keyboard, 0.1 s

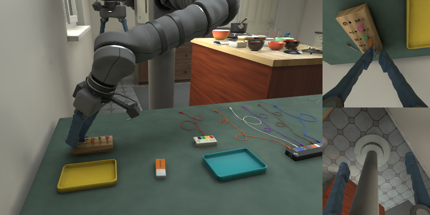R -194 125 960, 0 100 0, -96 0 27, 124. L -217 292 488, -49 86 12, -24 0 -97, 13. Camera 336, 0 39 92, 100 -1 0

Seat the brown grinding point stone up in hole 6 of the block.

L> r7
